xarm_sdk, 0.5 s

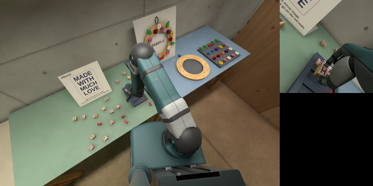R 511 213 69, 13 0 -99, 88 47 12, 13, tips 15 28 124, 16 66 125, 7 45 62. Base. Camera 5 168 945, 48 -4 -87, -8 -100 0
arm.set_servo_cartesian([511.3, 212.9, 69.4, 173.3, 3.6, 117.6])
arm.set_gripper_position(112)
arm.move_thumb(15.2, 27.8, 123.7)
arm.move_index(15.7, 65.7, 124.9)
arm.move_middle(6.7, 45.3, 62.2)
base.move(0.0, 0.0, 0.0)

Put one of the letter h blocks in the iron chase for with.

arm.set_servo_cartesian([511.4, 212.0, 49.8, 172.6, 2.6, 116.2])
arm.set_gripper_position(0)
arm.move_thumb(16.0, 39.1, 120.8)
arm.move_index(16.5, 54.8, 122.1)
arm.move_middle(6.8, 45.3, 62.1)
